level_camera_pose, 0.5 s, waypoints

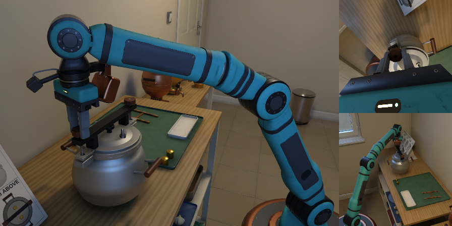R -206 330 599, 0 100 0, -76 0 65, 32. Camera 601, 2 42 91, 100 -4 0
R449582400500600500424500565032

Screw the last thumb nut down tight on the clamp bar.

R449583400500600500400500505047
